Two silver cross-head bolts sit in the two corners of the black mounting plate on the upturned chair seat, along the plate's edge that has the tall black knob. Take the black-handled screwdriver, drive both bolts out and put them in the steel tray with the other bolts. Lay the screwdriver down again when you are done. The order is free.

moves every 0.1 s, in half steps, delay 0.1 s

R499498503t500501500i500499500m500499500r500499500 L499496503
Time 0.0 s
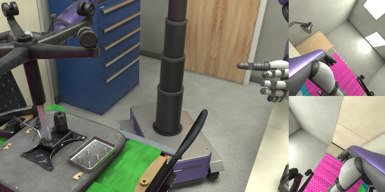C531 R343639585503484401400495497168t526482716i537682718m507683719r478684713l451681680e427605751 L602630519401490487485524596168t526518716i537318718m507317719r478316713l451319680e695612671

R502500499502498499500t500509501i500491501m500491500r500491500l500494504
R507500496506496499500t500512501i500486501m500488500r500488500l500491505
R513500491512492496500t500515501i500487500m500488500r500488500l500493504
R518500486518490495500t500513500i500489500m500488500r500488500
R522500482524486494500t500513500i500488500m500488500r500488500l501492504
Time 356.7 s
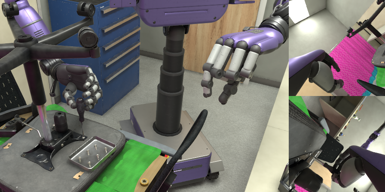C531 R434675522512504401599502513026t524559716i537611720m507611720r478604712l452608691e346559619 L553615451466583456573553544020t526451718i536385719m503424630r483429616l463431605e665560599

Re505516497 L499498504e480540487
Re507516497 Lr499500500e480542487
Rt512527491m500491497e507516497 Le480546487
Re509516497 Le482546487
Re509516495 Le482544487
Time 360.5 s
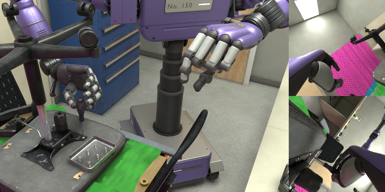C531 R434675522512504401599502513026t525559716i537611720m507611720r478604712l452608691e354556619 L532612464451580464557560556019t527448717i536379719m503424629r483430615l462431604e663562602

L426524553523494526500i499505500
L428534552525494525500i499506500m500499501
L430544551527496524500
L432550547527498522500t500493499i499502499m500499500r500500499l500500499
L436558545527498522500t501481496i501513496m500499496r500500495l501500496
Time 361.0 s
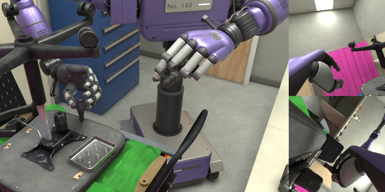C531 R434675522512504401599502513026t525559716i537611720m507611720r478604712l452608691e354556619 L513621478435573479539556573019t526448717i536382720m503425629r482430615l463431604e660565600

L437562543527498522500t500501500i499501499m500499501r499500500l501500500
L437566543527500522500t500503500i499496500r500500501
L439566539526500520500t501496499i500503499m500499499r500499499l500500499
L440570541526502520500t499505501i498499501m500499502r500500501l500500501
L440570541526502520500i498502501r500500501
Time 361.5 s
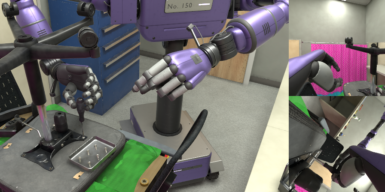C531 R434675522512504401599502513026t525559716i537611720m507611720r478604712l452608691e354556619 L495639490422562496529541586008t527440716i536386718m503424627r482429613l462431602e656582593

L443572537526502520500t499510502i498501501
L442574535527502522500t501492498i500504498m500499499r500500498l501500498
L442576535526502523500t502479494i501515495m500500495r500500495l501499495
L443578537526502523500t503471491i503522493m500501494r500500495l502499495
L446580535526502523500t502480494m500501494r500500495l502499496
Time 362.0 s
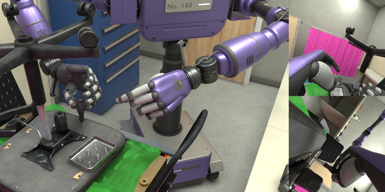C531 R434675522513504401599502513026t525559716i537611720m507611720r478604712l452608691e354556619 L479658500412545513526523594000t528429712i537396715m503425624r482430611l463431600e650611589

L446582535527502524500t501491497m500500494r500499495l501499496
L452588533527500524500t497527508i495481506m499499507r500500506l500501505
L456590532527500524500
L468580529524498524500t498523506i494484505
L473568526522498520500m500499503
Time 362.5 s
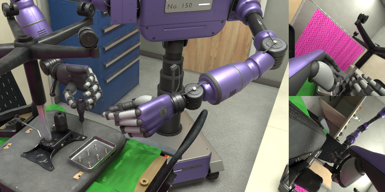C531 R434675522512504401599502513026t525559716i537611720m507611720r478604712l452608691e354556619 L466679509405521524526505596017t526448718i536383719m503425628r482430615l463432604e640646593

L476550522514496513500i497499500
L471534518i498501500
L462522518i499501499
L454514516
L453510514
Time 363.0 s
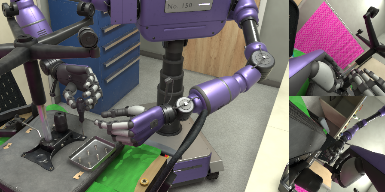C531 R434675522512504401599502512026t525559716i537611720m507611720r478604712l452608691e354556619 L457688514404513525525500597020t526449718i535382719m504424629r482430616l463432604e631660598

L457506514t500499500i499501500
L475502509t501488497i500505498m499500498r500499497l501500498
Lt502477493i502516495m499500495r500500495l501499495
Lt503472491i503523493m499501494r500500495
Lt502481494i502517495m500501494r500500495l501499496
